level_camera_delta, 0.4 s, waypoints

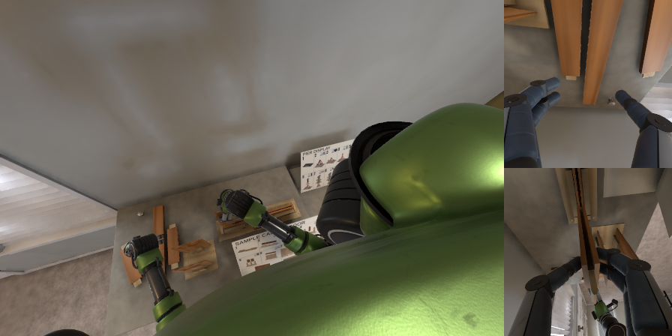R -130 763 225, -32 94 -16, 29 -6 -95, 12, tips 0 -14 144, 12 16 146, -12 15 146. L -480 882 127, -13 95 30, -96 -4 -29, 79, tips 0 49 146, 12 -48 147, -12 -48 147. Base. Camera 1047, 0 85 52, 100 0 0

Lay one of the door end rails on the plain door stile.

R501511499502498499488t500529484i500474487m500471485 L400564447493472496501t500500500i500500500m500500500 B500500500
